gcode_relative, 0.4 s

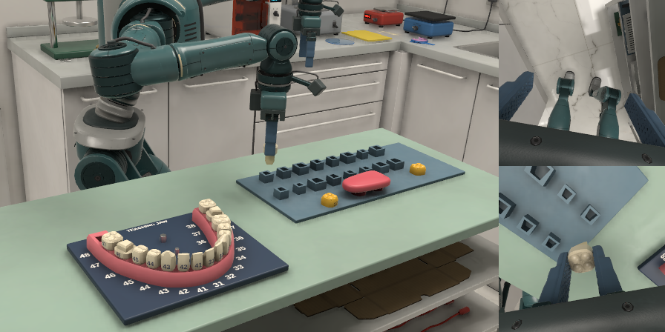R 299 -457 110, 0 0 -100, -11 -99 0, 27. L 454 112 159, 0 0 -100, 0 -100 0, 110. Base. Camera 156 -1611 560, 8 92 -39, 100 -7 5

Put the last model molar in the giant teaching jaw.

T1 G91 G1 X-72.0 Y-59.5 Z0.9 A0.1 B0.1 C-12.1 S0.2
